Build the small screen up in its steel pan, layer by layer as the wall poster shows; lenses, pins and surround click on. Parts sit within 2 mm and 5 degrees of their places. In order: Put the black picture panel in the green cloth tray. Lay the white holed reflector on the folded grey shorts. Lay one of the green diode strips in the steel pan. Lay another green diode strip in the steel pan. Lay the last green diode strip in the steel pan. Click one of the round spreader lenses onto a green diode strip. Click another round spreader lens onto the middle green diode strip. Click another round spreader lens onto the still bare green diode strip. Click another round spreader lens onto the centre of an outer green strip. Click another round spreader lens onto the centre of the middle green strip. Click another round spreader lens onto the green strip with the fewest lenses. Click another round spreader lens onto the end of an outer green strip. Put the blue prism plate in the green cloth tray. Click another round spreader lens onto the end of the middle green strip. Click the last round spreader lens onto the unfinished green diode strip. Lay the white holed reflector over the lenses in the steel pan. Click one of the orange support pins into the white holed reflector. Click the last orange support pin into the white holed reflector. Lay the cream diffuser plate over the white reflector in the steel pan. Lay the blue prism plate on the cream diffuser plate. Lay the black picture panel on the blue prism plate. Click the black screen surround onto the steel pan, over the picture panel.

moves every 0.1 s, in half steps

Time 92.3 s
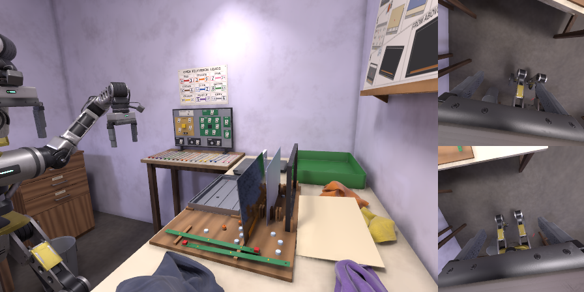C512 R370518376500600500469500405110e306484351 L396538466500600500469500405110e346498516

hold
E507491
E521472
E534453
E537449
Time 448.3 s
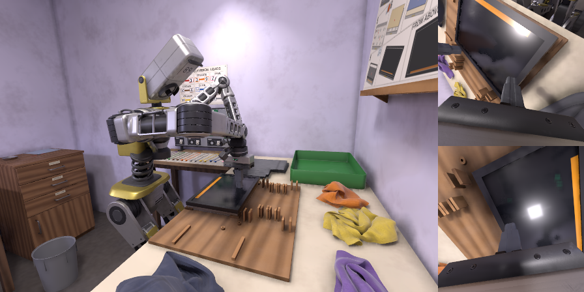C512 R511582443501600499416502555000e479510381 L518583500497581442504559581000e500475560

R421512439500532500500 L499508498
R420512441501530502500
R421512443501530502500
R427510449501528502500
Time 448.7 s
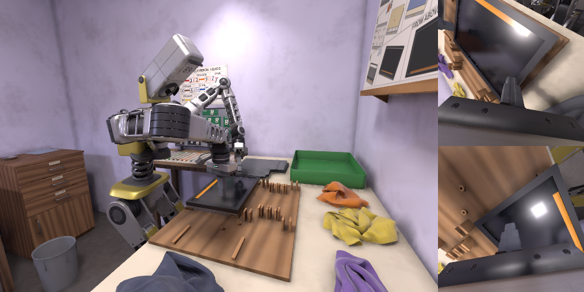C512 R494584430501600499431501572000e466510367 L518584499497581441504559581000e501476560

R444508461501520502500
R463506475501514502500
R482504488
hold
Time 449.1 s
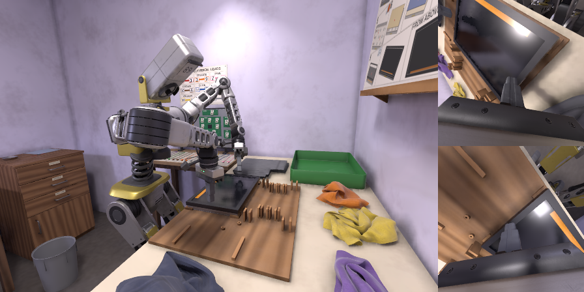C512 R485586424500600500440500580000e458511360 L518584499497581441504559581000e501476561

hold
R500506500 L500506500
R500512500 L499512498
R500518500e506500504 L501518497
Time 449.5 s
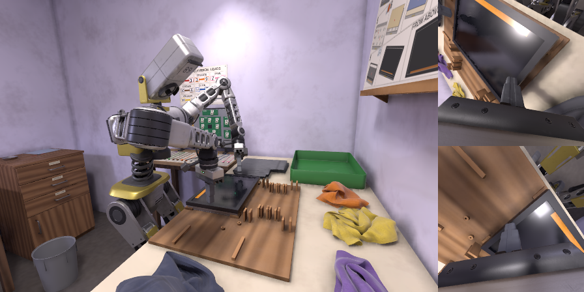C512 R485587424500600500440500580000e459512360 L518585499497581441504559581000e502477561

R500522500e506502504 L501520497
R500520500e503512501 L500520500
R500516500e503510503 L499516498
R500516500e503508501 L499512498e507508497
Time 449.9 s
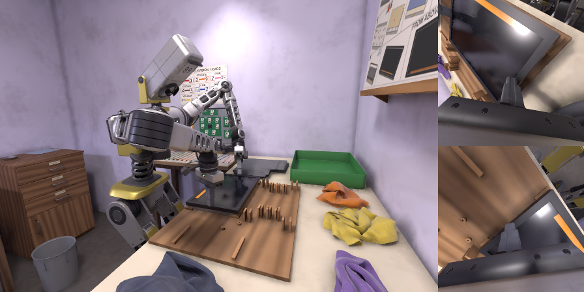C512 R485590424501600500440501580000e459513361 L518588499497581441504559581000e504480562

R500518500 L499512498e508506494
Le505506496
hold
R500514500 L499506498
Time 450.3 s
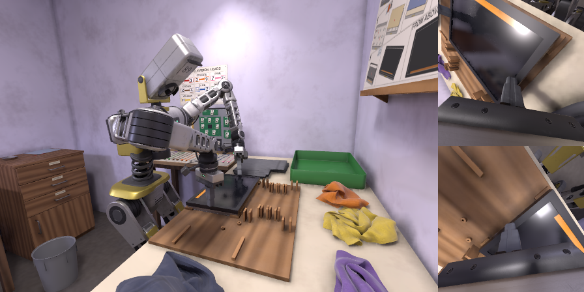C512 R485590424501600499440501580000e459513361 L518589499497581441505559581000e504481561

R500510500 L500502500
R500502500 L500496500
R500494500 L501490502
R500490500 L501486502
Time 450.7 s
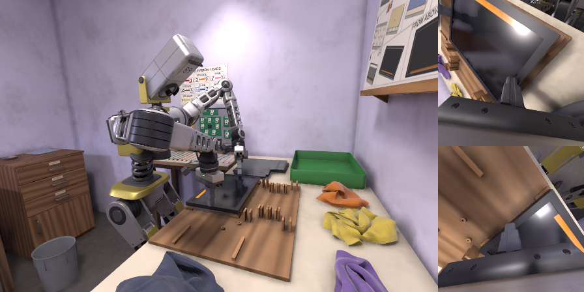C512 R485589424500600500440500580000e459513361 L518588499497581441504559581000e503479560

R500488500 L498488501
hold
hold
hold
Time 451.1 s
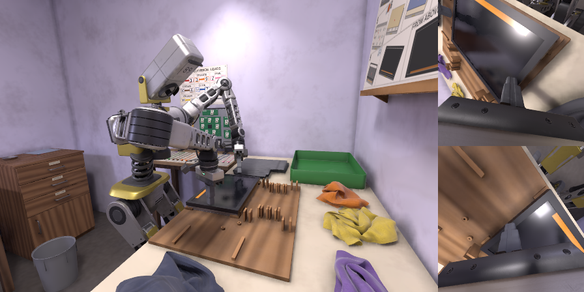C512 R485588424500600500440500580000e459512361 L518586499497581441504559581000e503477560

R498490496500500500540 L502492504500500500540
R496476491500500500540 L504480509500500500540
R490460482500500500535 L508464518500500500540
R485448470 L511454526500500500513
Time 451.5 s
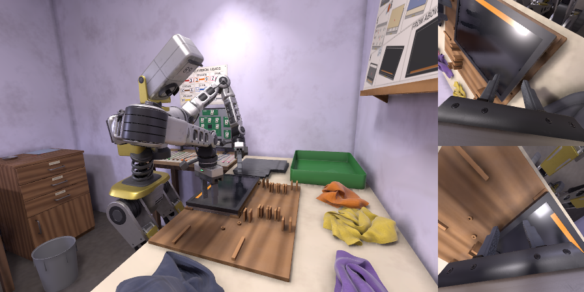C512 R484583422500600500440500580050e456509359 L519582501497581441504559581046e500473559

R475444452 L515446535e457454497
R466448438 L520442541e454460509
R461452432 L523444549e454468514
R461460432 L524450551e460476513
